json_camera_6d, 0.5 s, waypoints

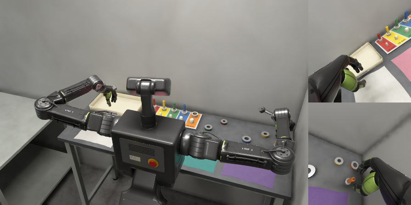R 657 165 1579, 4 82 57, 66 -45 60, 37, tips 15 21 124, 24 73 125, 6 73 125, -10 40 66, -22 39 60. L -253 -1 1791, 5 82 57, -37 55 -75, 29, tips 15 -25 125, 24 -68 125, 6 -69 126, -10 -40 66, -21 -39 60. Base. Camera 1172, -5 -82 -57
{"right": {"position": [0.657, 0.165, 1.579], "rotation": [-0.754, -0.351, 0.555, 0.655, -0.455, 0.603], "gripper": 0.037, "thumb": [0.015, 0.021, 0.124], "index": [0.024, 0.073, 0.125], "middle": [0.006, 0.073, 0.125], "ring": [-0.010, 0.040, 0.066], "little": [-0.022, 0.039, 0.060]}, "left": {"position": [-0.253, -0.001, 1.791], "rotation": [0.929, 0.174, -0.328, -0.368, 0.547, -0.752], "gripper": 0.029, "thumb": [0.015, -0.025, 0.125], "index": [0.024, -0.068, 0.125], "middle": [0.006, -0.069, 0.126], "ring": [-0.010, -0.040, 0.066], "little": [-0.021, -0.039, 0.060]}, "base": [0.000, 0.000, 0.000]}

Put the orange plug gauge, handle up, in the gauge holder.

{"right": {"position": [0.657, 0.203, 1.609], "rotation": [-0.750, -0.347, 0.563, 0.660, -0.453, 0.600], "gripper": 0.032, "thumb": [0.015, 0.023, 0.124], "index": [0.024, 0.070, 0.125], "middle": [0.006, 0.071, 0.125], "ring": [-0.010, 0.040, 0.066], "little": [-0.021, 0.039, 0.060]}, "left": {"position": [-0.253, -0.001, 1.791], "rotation": [0.929, 0.174, -0.328, -0.368, 0.546, -0.753], "gripper": 0.029, "thumb": [0.015, -0.025, 0.125], "index": [0.024, -0.068, 0.125], "middle": [0.006, -0.069, 0.126], "ring": [-0.010, -0.040, 0.066], "little": [-0.021, -0.039, 0.060]}, "base": [0.000, 0.000, 0.000]}
